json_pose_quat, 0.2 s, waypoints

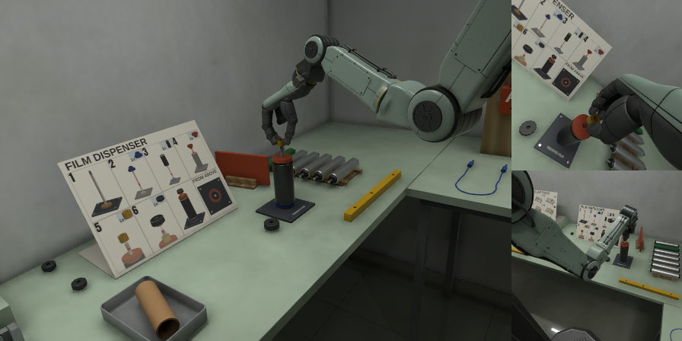R 580 369 222, 0 0 -100, 62 78 0, 16, tips 20 38 148, 31 72 150, 8 73 150, -13 52 68. Camera -444 449 538, 93 0 -37, -3 -100 -8
{"arm": {"position": [0.580, 0.369, 0.222], "rotation": [0.000, 0.331, 0.944, -0.002], "gripper": 0.016, "thumb": [0.020, 0.038, 0.148], "index": [0.031, 0.072, 0.150], "middle": [0.008, 0.073, 0.150], "ring": [-0.013, 0.052, 0.068]}}

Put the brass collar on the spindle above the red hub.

{"arm": {"position": [0.580, 0.369, 0.218], "gripper": 0.001, "thumb": [0.021, 0.052, 0.144], "index": [0.030, 0.065, 0.147], "middle": [0.007, 0.065, 0.147], "ring": [-0.013, 0.051, 0.067]}}
